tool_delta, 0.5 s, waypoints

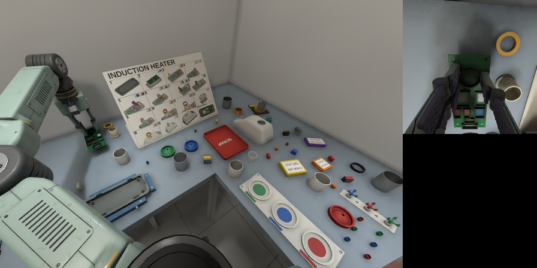R -460 408 470, 0 100 0, 79 0 61, 30. Base. Camera 467, 0 68 73, 100 0 0

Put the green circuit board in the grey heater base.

R378485452500500435493 B500500500
